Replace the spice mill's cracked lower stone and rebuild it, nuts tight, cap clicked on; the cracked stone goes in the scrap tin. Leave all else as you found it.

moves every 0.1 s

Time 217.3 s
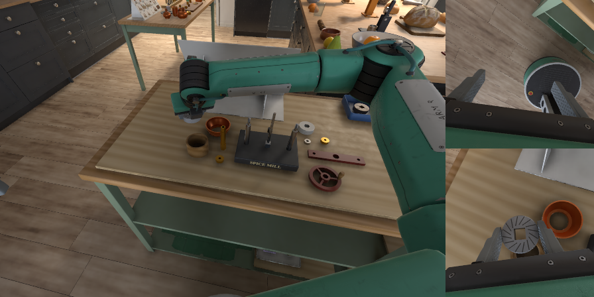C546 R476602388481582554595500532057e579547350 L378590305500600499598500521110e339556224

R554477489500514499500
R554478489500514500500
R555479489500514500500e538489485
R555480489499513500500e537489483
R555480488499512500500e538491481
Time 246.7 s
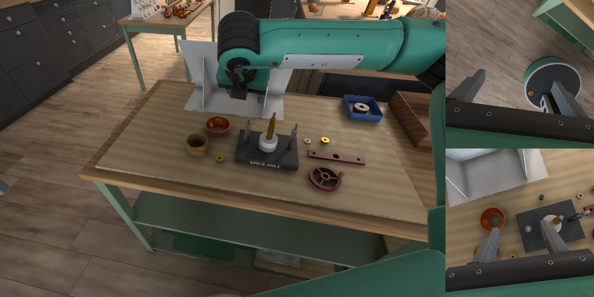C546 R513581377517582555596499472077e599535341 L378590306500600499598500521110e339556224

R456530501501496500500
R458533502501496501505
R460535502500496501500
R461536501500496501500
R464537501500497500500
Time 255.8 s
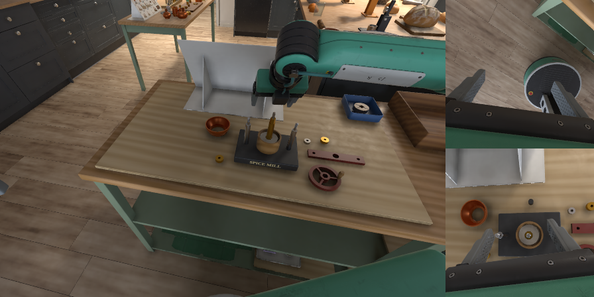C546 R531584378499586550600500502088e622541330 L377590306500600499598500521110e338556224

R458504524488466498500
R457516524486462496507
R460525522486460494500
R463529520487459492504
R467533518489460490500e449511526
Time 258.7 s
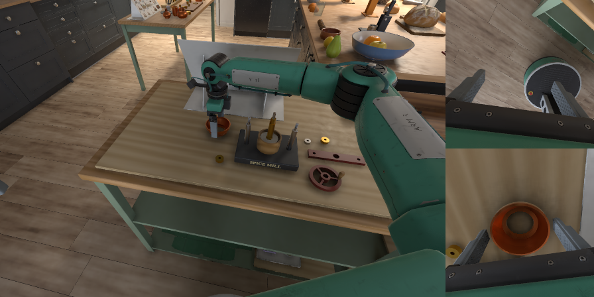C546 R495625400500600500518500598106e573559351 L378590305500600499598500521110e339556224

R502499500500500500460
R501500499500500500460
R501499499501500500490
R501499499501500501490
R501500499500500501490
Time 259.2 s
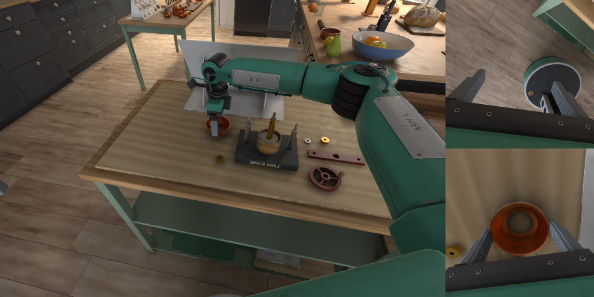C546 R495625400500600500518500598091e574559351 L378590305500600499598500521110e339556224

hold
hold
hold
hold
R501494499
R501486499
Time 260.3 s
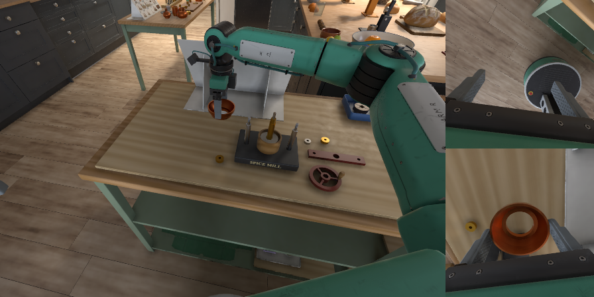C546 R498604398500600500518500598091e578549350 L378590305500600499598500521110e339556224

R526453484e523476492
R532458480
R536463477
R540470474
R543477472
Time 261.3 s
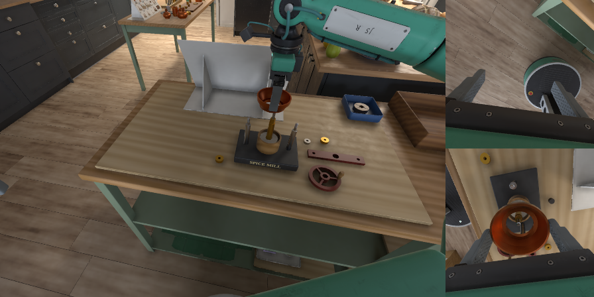C546 R534580376500600500518500598091e616540334 L377590305500600499598500521110e338556224

R510507493
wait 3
R501499499
hold
hold
R500500499
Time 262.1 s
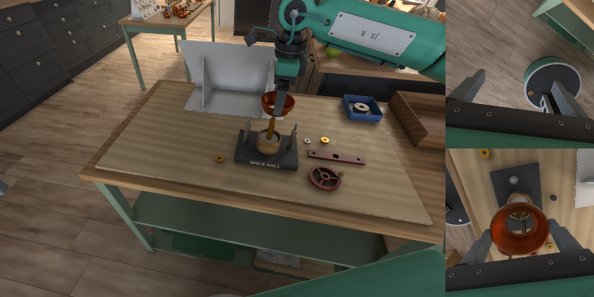C546 R536582374500600500518500598091e618542332 L377590305500600499598500521110e338556224

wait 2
R501499499
hold
R501501499e499497500
R501506499
R501515499
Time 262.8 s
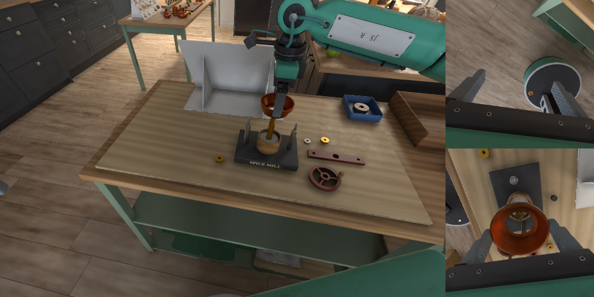C546 R536584374500600500518500598091e618541332 L377590305500600499598500521110e338556224

R500525499
R501531500
R501533499
R501530499
R501525499
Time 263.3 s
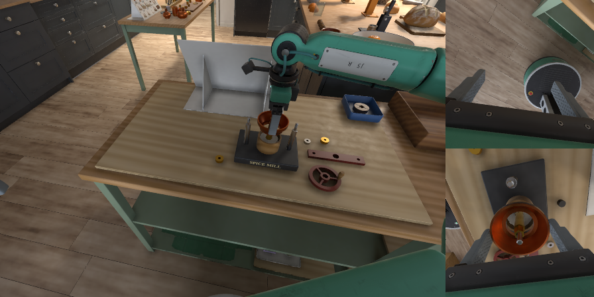C546 R536601374500600500518500598091e619548332 L377590305500600499598500521110e338556224

R501520499
R501516499
R501512499
R500507500
R500503499
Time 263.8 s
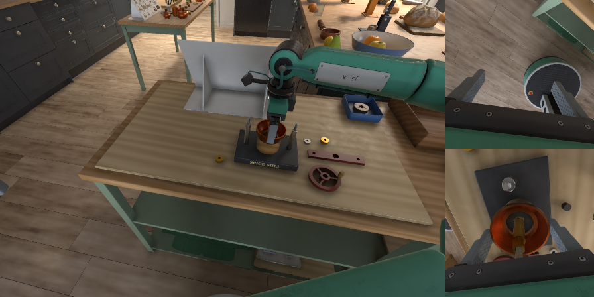C546 R536608374500600500518500598091e620552332 L377590305500600499598500521110e338556224

hold
R501500499
hold
hold
R501500500501500500515
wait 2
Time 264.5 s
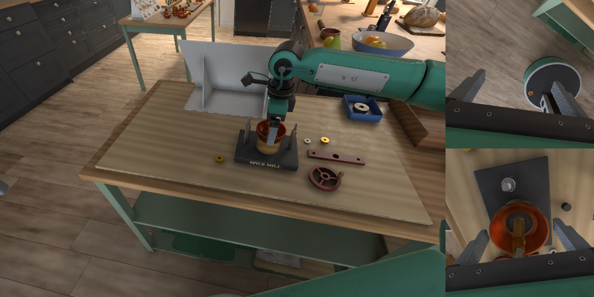C546 R536608374500600500518500598106e620552333 L377590305500600499598500521110e338556224

hold
hold
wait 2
R500493499
R502487498e500492499
R513485497
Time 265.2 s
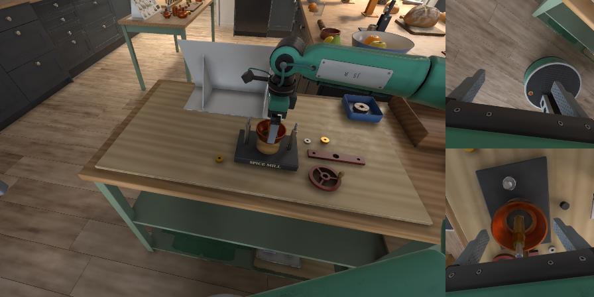C546 R537605374500600500518500598106e620550332 L377590305500600499598500521110e339556224

R526487496500500500490
R541495494
R551503494500500500473
R555511493
R555514493500500500473
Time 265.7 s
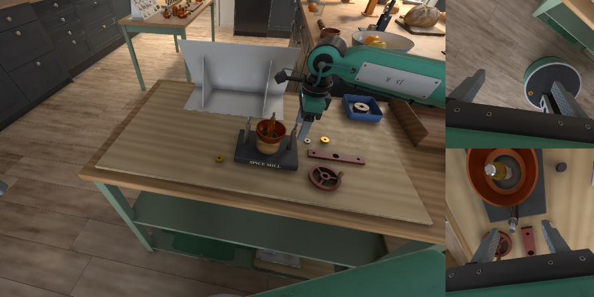C546 R560605371500600500518500598059e634552319 L377589305500600499598500521110e338556224

R555517492e529509464
R554520492500500499497e525506465
R551522493
R547523494
R538523495
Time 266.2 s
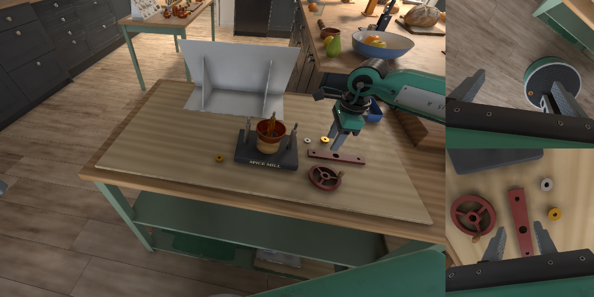C546 R584615369500600500518500598046e648557300 L377589306500600499598500521110e338556224

R528521496
R515516497
R507511498
hold
R501501499
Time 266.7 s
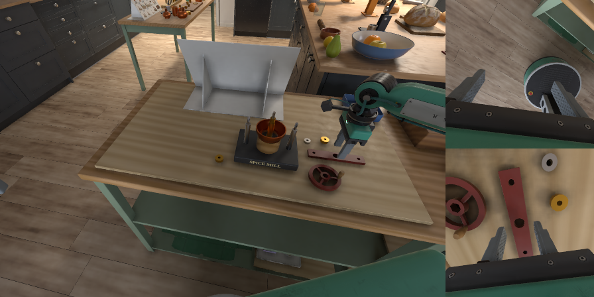C546 R593623368500600500518500598046e651559295 L377589306500600499598500521110e338556224

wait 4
R499498500
hold
R499499500
hold
hold
hold
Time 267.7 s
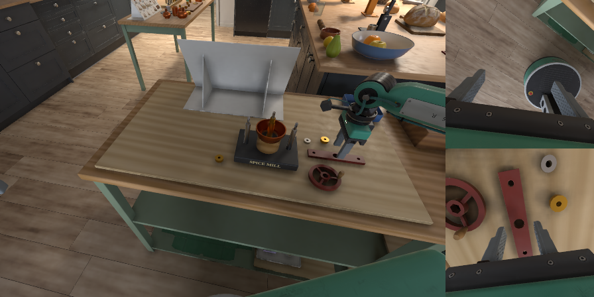C546 R592623368500600500518500598046e651559296 L377589306500600499598500521110e338556224

R500502499
R500507499
R500512499
R500515499
R500513498
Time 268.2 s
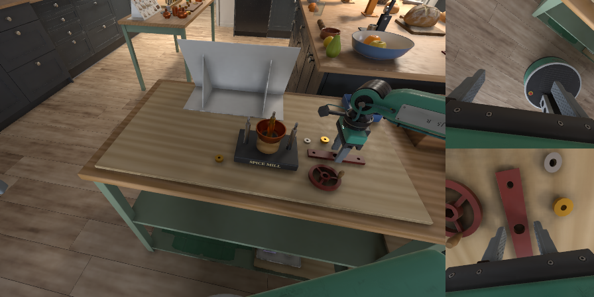C546 R592629368500600500518500598046e650560296 L377589306500600499598500521110e338556224

R500508498
hold
hold
R500499500500500500460
R500499500500500500460
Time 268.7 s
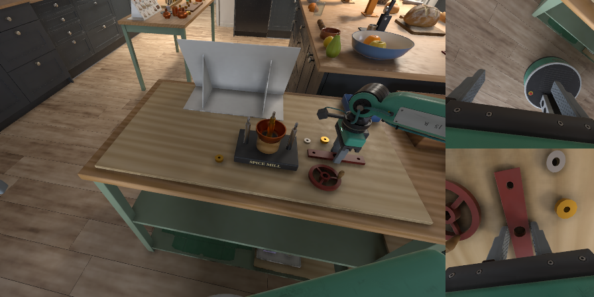C546 R592630368500600500518500598035e650560296 L377589306500600499598500521110e338556224

R500499499500500500465
hold
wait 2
R500494499
R500486499
R499472499
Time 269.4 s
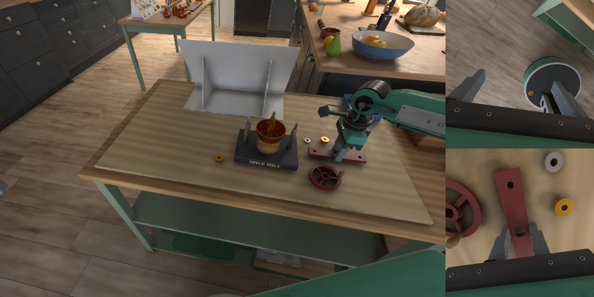C546 R592627367500600500518500598032e650560296 L377589306500600499598501521110e338556224

R497460499
R493451500
R488447501e495488509
R482447501e492486515
R476449502e489486520
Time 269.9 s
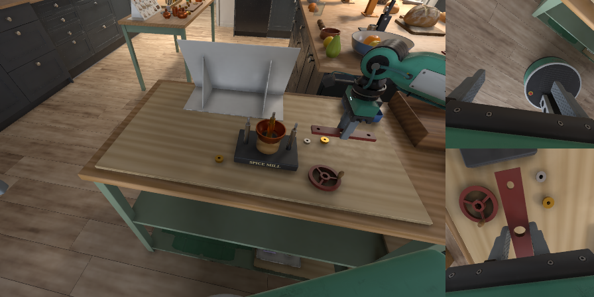C546 R586602368500600500518500598032e649556298 L377590306500600499598501521110e338556224

R469455503e485485525
R463460504
R457467504
R452473504
R448482505500499501500
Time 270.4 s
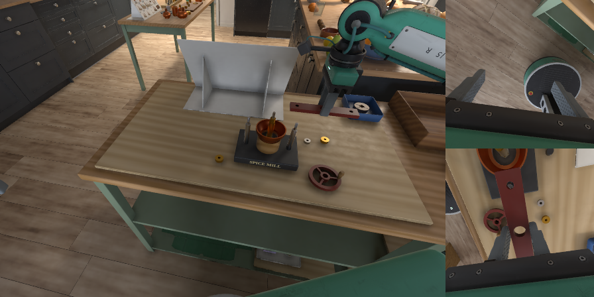C546 R564585371501600500518500598032e639547313 L377589306500600499598501521110e338556224

R448489506
R449496505
R451501504e468491529
R460505504e471493524
R469505503e478498518
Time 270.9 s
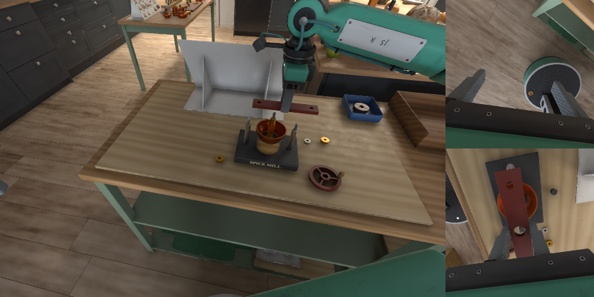C546 R540585373500600500517500599032e623543329 L377590305500600499598500521110e339556224

R481505502e485501512
R489504501e489500508
hold
hold
hold
hold
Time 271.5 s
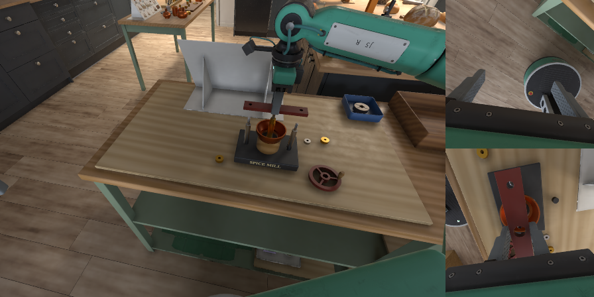C546 R536587374500600500517500599032e618543332 L377590305500600499598500521110e338556224

hold
R501499498
hold
hold
R501498499
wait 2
R501501499
R501505499
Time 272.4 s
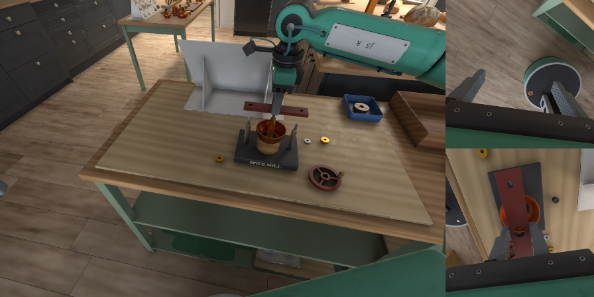C546 R536588374500600500517500599032e619543332 L377590305500600499598500521110e338556224

R501509500
R500511500
R500510499
R501506499
hold
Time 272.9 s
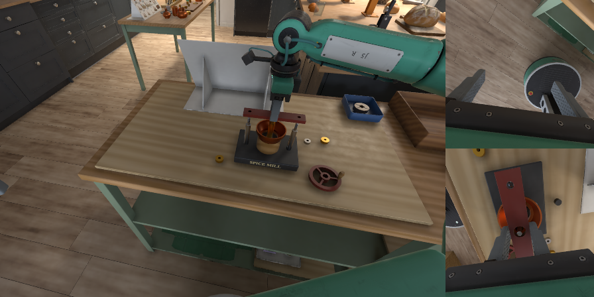C546 R536593374500600500517500599032e619546332 L377590305500600499598500521110e338556224

hold
hold
R500499498
R500500498
R500502499
R501503499
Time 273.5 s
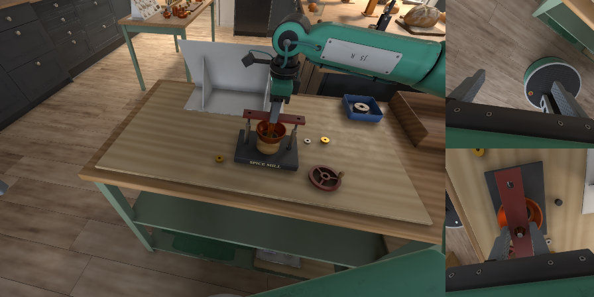C546 R536595374500600500517500599032e619546332 L377590305500600499598500521110e338556224

R501504499
R501504499
R501504499
R501504499
R501504499
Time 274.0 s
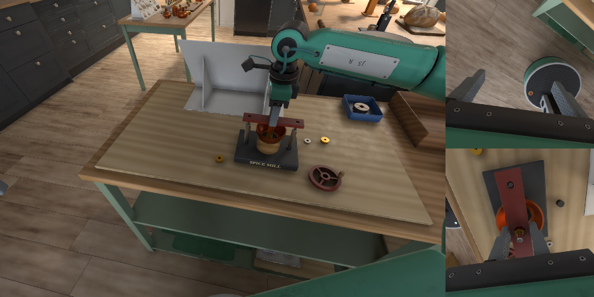C546 R536598374500600500517500599032e619548332 L377590305500600499598500521110e338556224

R500504499
R500504499
R500503499
R501503499
R501504499
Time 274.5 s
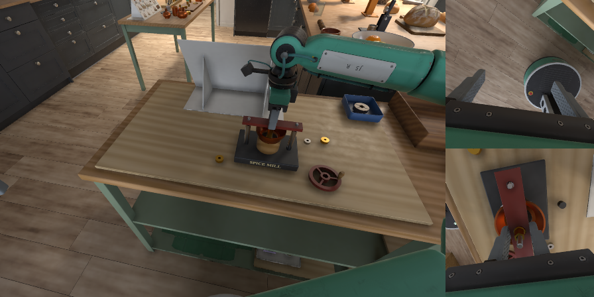C546 R536601374500600500517500599032e619549332 L377590305500600499598500521110e338556224

R501504499
R501504499
R501502499
hold
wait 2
R501500499500500500514
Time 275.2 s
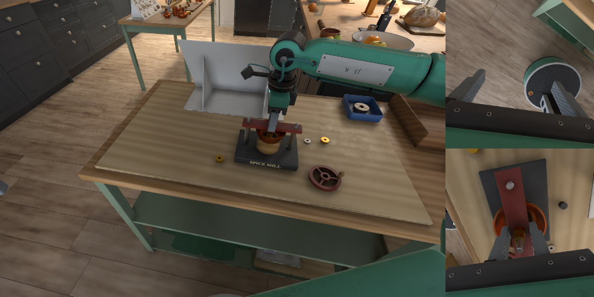C546 R536603374500600500517500599032e620550333 L377590305500600499598500521110e338556224

hold
hold
hold
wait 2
R500493499
R501485499500498500500
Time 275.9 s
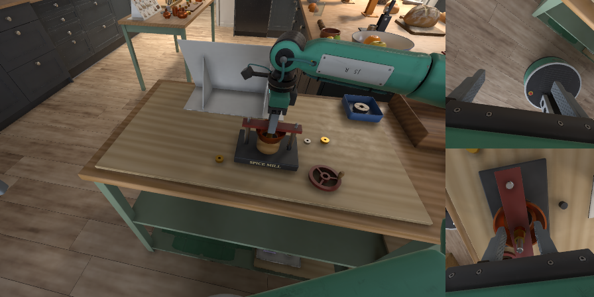C546 R536602374500600500517500599046e619550333 L377590305500600499598500521110e338556224

R505473500500492500500e500488498
R511465501500485500500
R525468504500478500500
R539481507500472500497
R549500510500467500500
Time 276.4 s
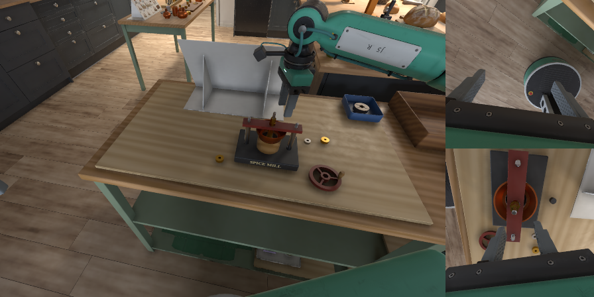C546 R546588376500600500486500599046e625546328 L378590305500600499598500521110e339556224

R551515510500463500500
R549525509500461500500e523513479
R547529509500460499497e520511480
R545533509500460499500
R543536508500461500500
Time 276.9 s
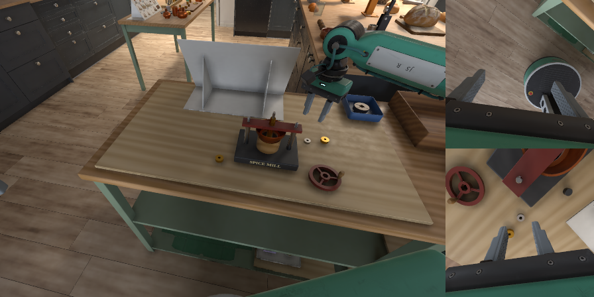C546 R571601382500600500425500566040e637552317 L377589306500600499598500521110e338556224

R540536507500465500500
R537535507501469499500
R529531505501476499500
R521526504500484500500
R513518502500490500500
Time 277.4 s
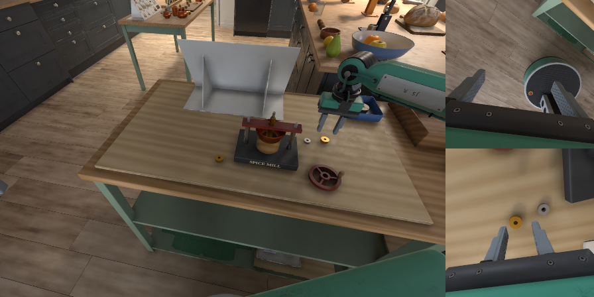C546 R588619385500600500403500523040e642559310 L377589306500600499598500521110e338556224

R507511501500495500500
R502505500500498500500
R501501499
hold
hold
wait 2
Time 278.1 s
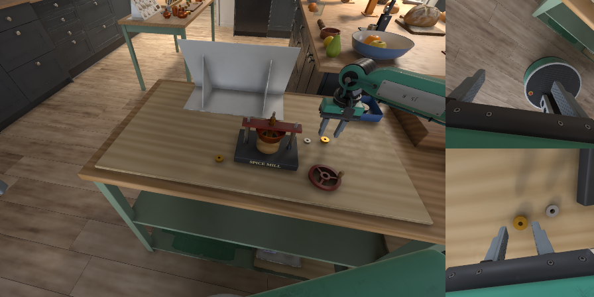C546 R590622386500600500402500518040e642559310 L377589306500600499598500521110e338556224

R499499499
hold
R499498499
hold
hold
hold
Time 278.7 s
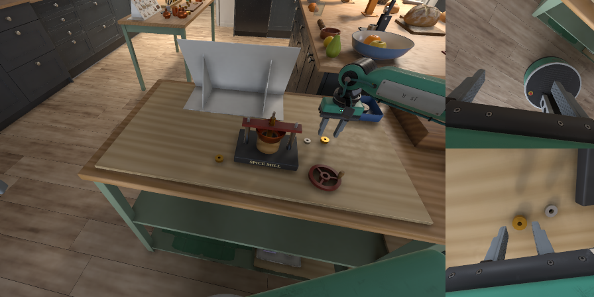C546 R589622386500600500402500518040e642559310 L377589306500600499598500521110e338556224

R500503500
R500508500
R500514499
R500516499
R501514499e499500502
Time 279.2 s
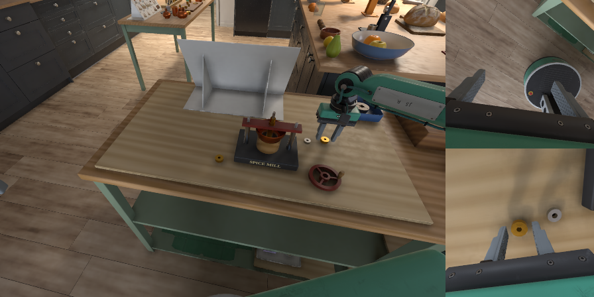C546 R589628386500600499402500518040e642561310 L377589306500600499598500521110e338556224

R501508500
R500503500501500500500
hold
hold
R500498499500500500460
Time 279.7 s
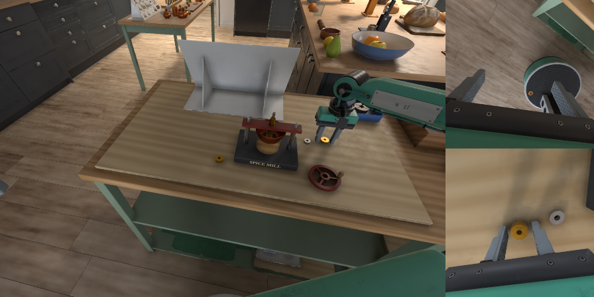C546 R589630386500600500402500518040e642561310 L377590306500600499598500521110e338556224

hold
R500499499
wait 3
R500495499
R498489498500498500500
R492481496500495500500
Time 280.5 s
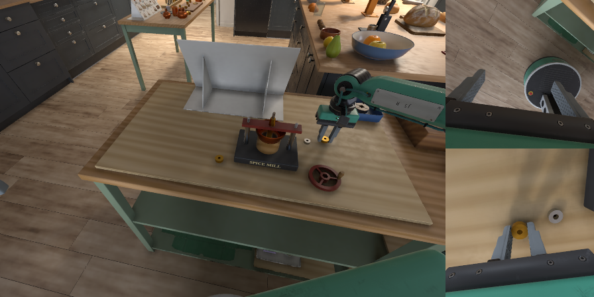C546 R589628386500600500401500517025e642560310 L377590306500600499598500521110e338556224

R484475493500492500500
R476468490500487500500
R471463487500482500500
R468461486500478500500
R468460486500476500500
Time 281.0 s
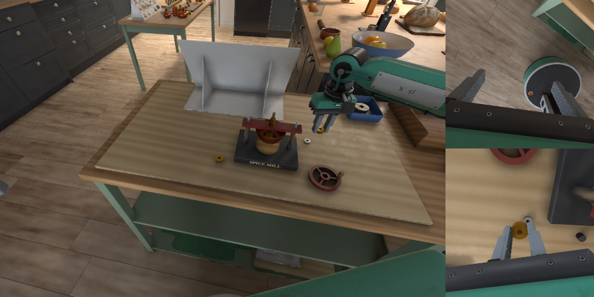C546 R576612381500600500401500490025e640557313 L377590306500600499598500521110e338556224

R467461486499475500500
R467462486499475500500e488486514
R468464486500478500500e487484514
R471467487500482500500
R475473489500486500500
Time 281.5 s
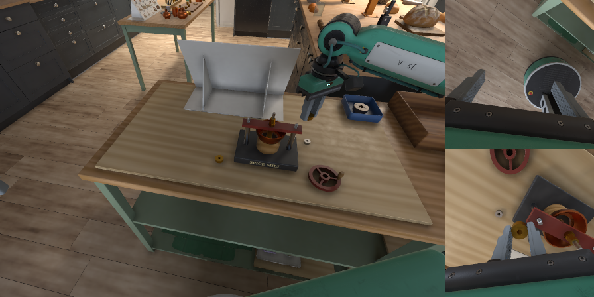C546 R560593374501600500413501450025e634550319 L377590306500600499598500521110e338556224

R480480490500490500500
R486487493500494500500
R491493496
R497497498500499501500
hold
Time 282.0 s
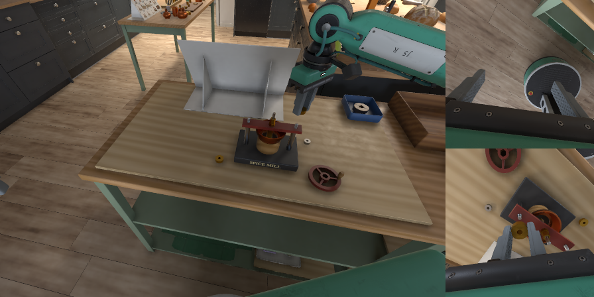C546 R553587371501600500419501442025e631548323 L377590306500600499598500521110e338556224

hold
R500500499
hold
hold
hold
R501500499
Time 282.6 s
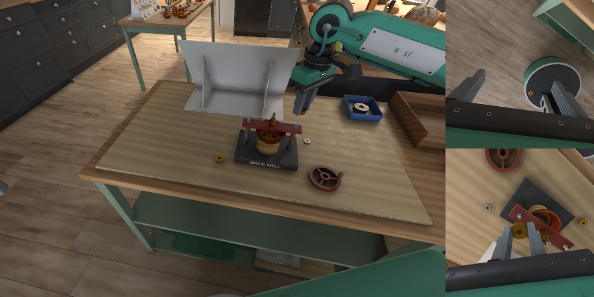C546 R553587371500600500419500441025e631548322 L377590305500600499598500521110e338556224

hold
hold
hold
R501504499
R501510498
R501516498
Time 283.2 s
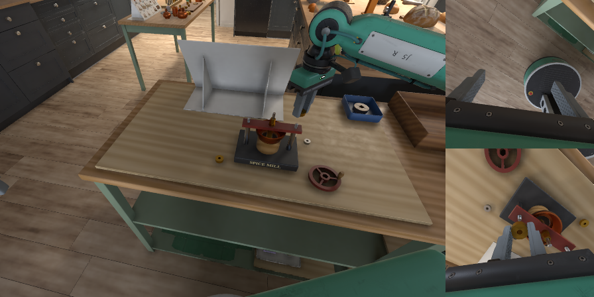C546 R553589371500600500419500441025e631549322 L377590306500600499598500521110e338556224

R501519499
R501517499
R501513499
R500509499
R500507499500502500500
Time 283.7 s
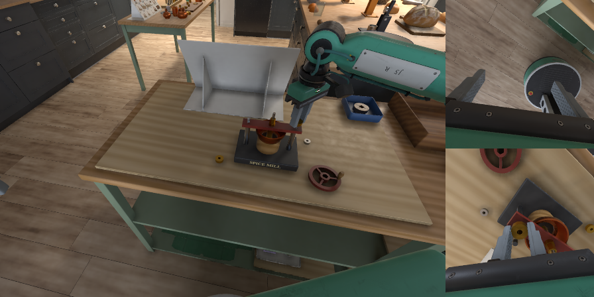C546 R553598371500600500419500441025e632552322 L377590305500600499598500521110e338556224

R500504499500511500500
R501501499500523500500e498496501
R501500499500537500500
R501500499500548500500
R501500499500552500500
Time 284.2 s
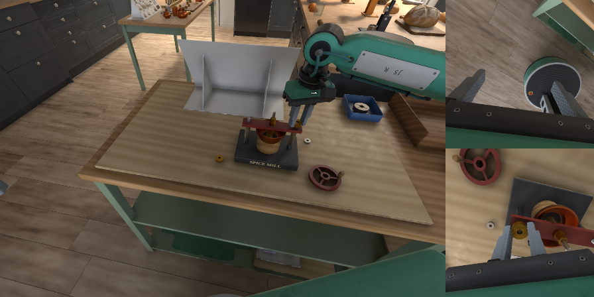C546 R553598371500600500401500488025e632551322 L377589306500600499598500521110e338556224

R500500499500553500500
R500500499500554500500e499497501
R500500499500554500500
R500500499500554500500
R500500499500554500500e499499501
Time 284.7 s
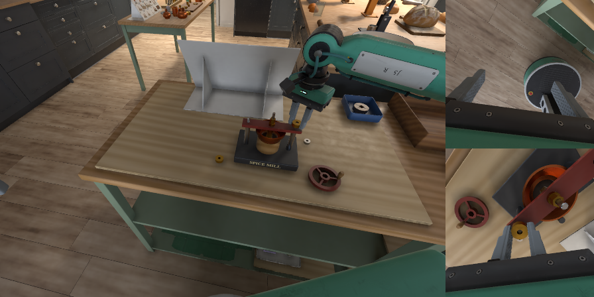C546 R553599371500600500435500576025e632551322 L377590306500600499598500521110e338556224

R500500499500554500500
R500500499501554500500e498496501
R500500499501553500500
R500500499500553500500
R500500499500554500500
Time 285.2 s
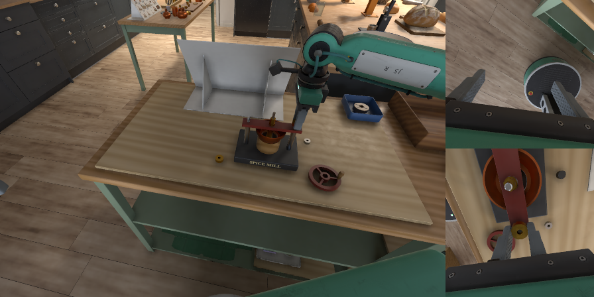C546 R553598371500600500517500599025e632549322 L377590306500600499598500521110e338556224

R500500499501554500500e500498500
R500500499501554500500
R500500500501554500500
R500500500501554500500e500497500
R500500500501554500500
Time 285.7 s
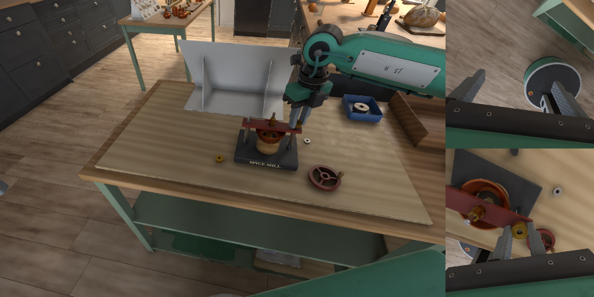C546 R553599371500600499595500531025e632548322 L377590306500600499598500521110e338556224

R500500500501554500500
R500500500501553500500e500498500
R500500500501553500500
R501500500501554500500
R501500500501554500500e498497501
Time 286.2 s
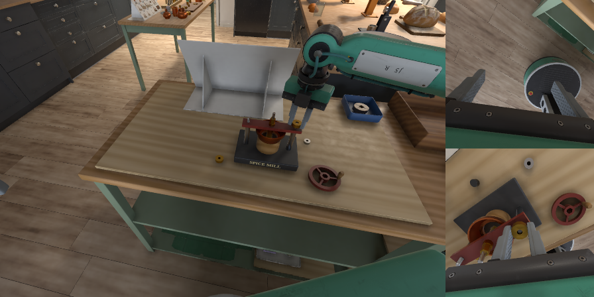C546 R553599371500600500579500439025e632548322 L377590306500600499598500521110e338556224

R501500500501554500500
R500500500501554500500
R500500500500552500500e499498501
R500500499500543500500
R501500499501531500500
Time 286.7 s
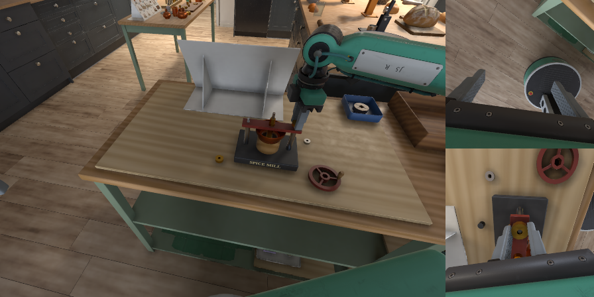C546 R553599371500600500505500400025e632546321 L377590306500600499598500521110e338556224

R501500499500517500500
hold
hold
R500500499500489500519
R500500499500476500500
